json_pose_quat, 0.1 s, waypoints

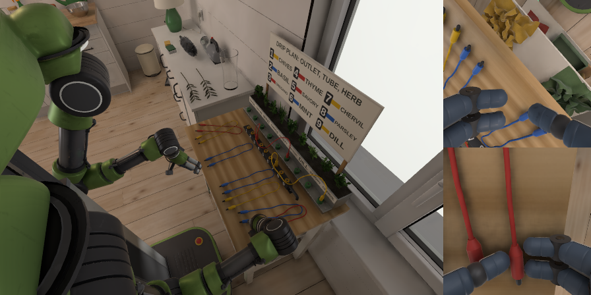R 394 -123 760, -6 0 -100, 9 -100 0, 12, tips 0 -15 128, 12 14 130, -12 13 131. L 269 224 842, 44 -21 -87, -53 73 -44, 18, tips 0 18 129, 12 -17 131, -12 -17 131. Base. Camera 242 -325 1608, 18 62 -77, 92 -38 -9
{"right": {"position": [0.394, -0.123, 0.760], "rotation": [0.000, -0.998, -0.045, 0.032], "gripper": 0.012, "thumb": [0.000, -0.015, 0.128], "index": [0.012, 0.014, 0.130], "middle": [-0.012, 0.013, 0.131]}, "left": {"position": [0.269, 0.224, 0.842], "rotation": [0.179, -0.324, 0.912, -0.180], "gripper": 0.018, "thumb": [0.000, 0.018, 0.129], "index": [0.012, -0.017, 0.131], "middle": [-0.012, -0.017, 0.131]}, "base": [0.000, 0.000, 0.000]}

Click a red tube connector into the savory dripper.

{"right": {"position": [0.393, -0.124, 0.757], "rotation": [-0.003, -0.998, -0.045, 0.032], "gripper": 0.008, "thumb": [0.000, -0.014, 0.130], "index": [0.012, 0.012, 0.130], "middle": [-0.012, 0.012, 0.131]}, "left": {"position": [0.270, 0.223, 0.841], "rotation": [0.181, -0.325, 0.911, -0.179], "gripper": 0.019, "thumb": [0.000, 0.018, 0.130], "middle": [-0.012, -0.018, 0.131]}}
